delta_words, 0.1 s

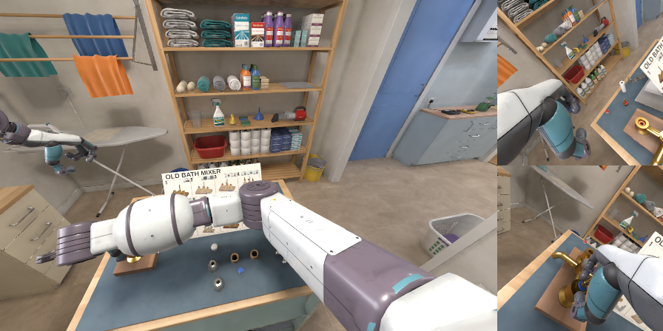R -439 600 319, 0 100 0, -21 0 98, 15, tips 24 32 133, 27 81 135, 9 54 87. L -619 367 494, 0 100 0, -22 0 -97, 24, tips 24 -28 133, 25 -89 135, 9 -54 92. Base. Camera 708, 0 59 81, 100 0 0

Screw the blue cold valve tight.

R up 1 away 1 ccw 28 tipleft 1 open 4t500497499i500502499m500500500 L right 0 open 1t500500500i500500500m500500500 B500500500
